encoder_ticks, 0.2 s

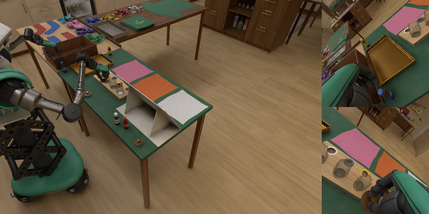R joints 54 38 -34 112 37 -96 41, 546 -175 969, -1 0 -100, 100 -1 -1, 5, tips 15 35 124, 24 54 126, 6 55 125, -10 43 56, -22 42 51. L joints 15 62 8 142 56 -95 41, 404 271 992, 0 1 -100, -100 0 0, 41, tips 15 -19 124, 21 -75 125, 4 -75 125, -12 -76 122, -27 -78 110. Torso joints 233. Base. Camera 67 -1270 1792, 49 53 -69, 75 -67 2
2662,2483,1658,3326,2469,953,2512,5,15,35,124,24,54,126,6,55,125,-10,43,56,-22,42,51,2215,2756,2141,3665,2682,969,2512,41,15,-19,124,21,-75,125,4,-75,125,-12,-76,122,-27,-78,110,233,0,0,2048

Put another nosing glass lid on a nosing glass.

2717,2424,1630,3220,2447,985,2480,0,17,46,121,22,47,123,6,51,123,-10,43,56,-22,41,51,2215,2755,2142,3665,2682,969,2512,42,15,-18,124,21,-74,125,4,-75,125,-12,-76,122,-27,-78,110,233,0,0,2048
